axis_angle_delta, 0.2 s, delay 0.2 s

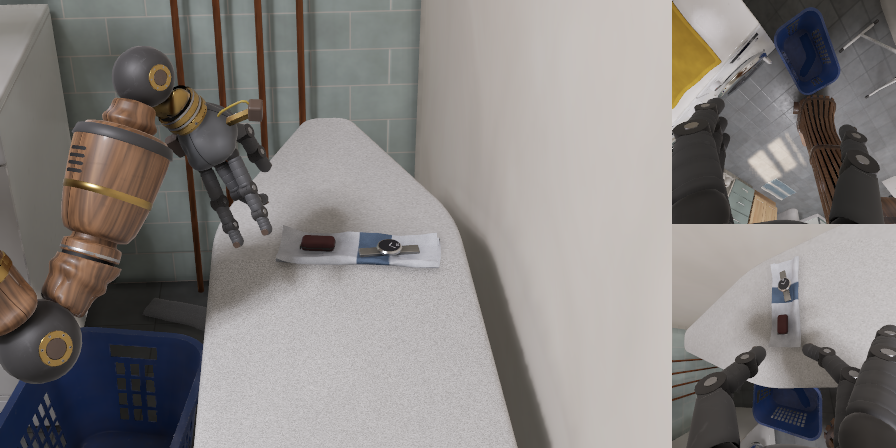R 545 -347 1030, 57 -24 -78, -71 -62 -33, 42, tips 0 -30 145, 23 101 131, 0 29 146, -23 102 129. L 434 370 1169, 0 0 -100, 0 -100 0, 126, tips 0 76 145, 23 -74 147, 0 -74 147, -23 -74 147. Camera -299 -1264 1755, 62 57 -54, 67 -74 -1

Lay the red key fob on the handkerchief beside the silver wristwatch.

right position: 0.0 0.0 0.0; rotation: 0.09 0.99 -0.09 0.2; gripper: 4.2; thumb: 0.0 0.0 0.0; index: 0.0 0.2 -0.2; middle: 0.0 0.0 0.0; ring: 0.0 0.0 0.0
left position: 0.0 0.1 -0.1; rotation: -0.17 0.28 -0.94 0.1
